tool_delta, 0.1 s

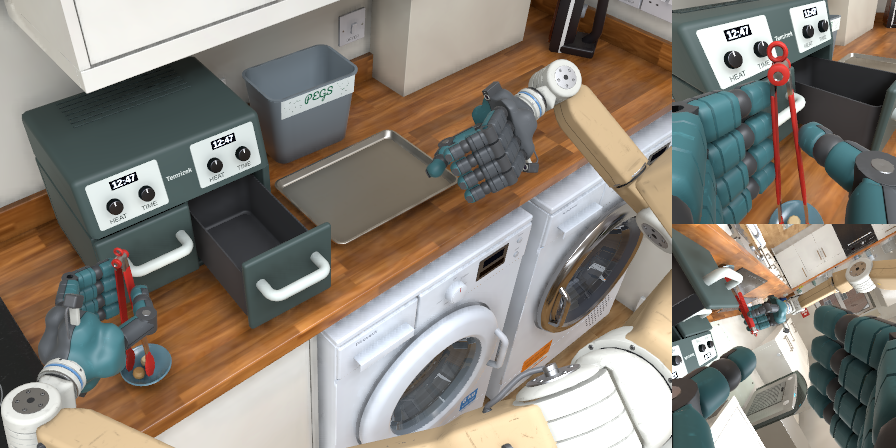R 207 784 966, -74 25 -62, 46 -48 -74, 51, tips 0 -40 180, 43 36 183, 14 36 183, -14 36 183, -43 36 183. L -335 870 752, 17 19 97, 98 8 -19, 21, tips 0 26 181, 43 -20 183, 14 -20 183, -14 -20 183, -43 -20 183. Camera 2001, 0 69 73, 100 -1 0

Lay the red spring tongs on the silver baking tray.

R500500500500500500499t500501500i500500500m500500500r500500500l500500500 L501500500500500500485t500497499i500502500m500501499r500501499l500501500
